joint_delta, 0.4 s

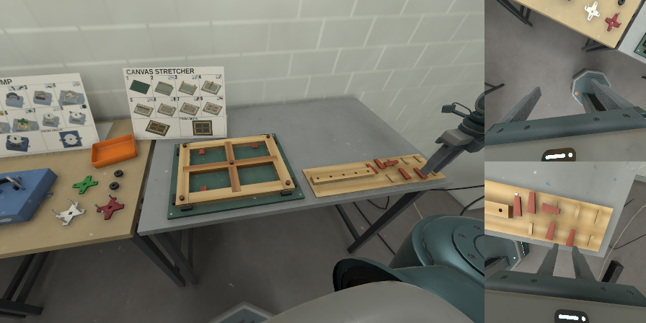R joints 77 108 -89 83 96 -79 -14, 255 -826 56, 0 2 -100, -21 -98 -2, 35. L joints 119 82 -81 130 -60 115 -109, 340 432 302, 0 0 -100, 28 -96 0, 128. Torso joints 697. Base. Head -25 46. Camera 125 -35 566, 63 -29 -72, -42 -91 0

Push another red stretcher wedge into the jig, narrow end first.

R495495472477506536510500 B500500500
